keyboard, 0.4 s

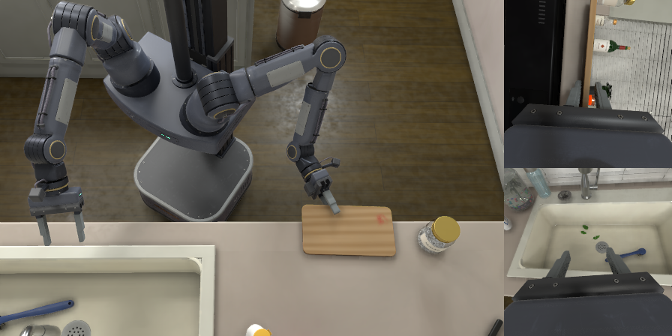R -412 1091 318, 10 67 -74, -99 0 -13, 69. L 298 1288 466, 42 1 -91, 0 -100 -1, 25. Camera 1296, 4 90 43, 100 -4 0

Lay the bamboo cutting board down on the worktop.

L> a4 w27 e1
